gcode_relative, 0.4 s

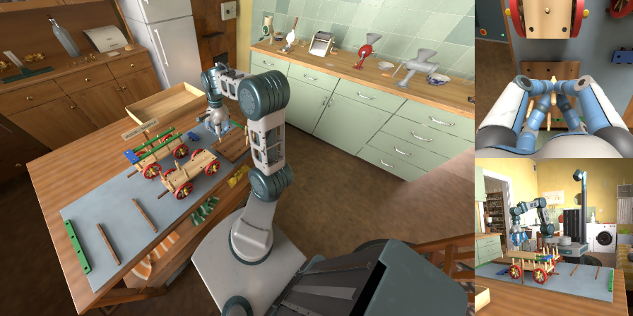R 502 -197 950, 0 -1 -100, 80 -61 1, 7, tips 0 -13 156, 13 0 156, 0 12 157, -13 0 156. Base. Camera -3 114 1490, 47 -40 -79, -65 -76 0

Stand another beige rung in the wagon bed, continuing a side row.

G91 G1 X-1.0 Y100.3 Z13.3 A0.0 B0.0 C0.0 S0.0
